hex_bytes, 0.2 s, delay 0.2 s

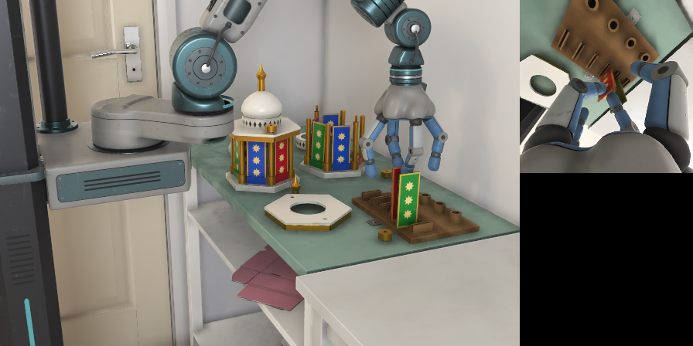R 270 421 1257, 2 100 -6, 27 -6 -96, 8, tips 0 -13 158, 64 0 158, 0 13 158, -64 0 157. Base. Camera 1304, 0 33 95, 100 1 0

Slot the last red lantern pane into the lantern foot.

7FF7FF804800800800FEB8008348008008008008007CC7F3800800800800800800
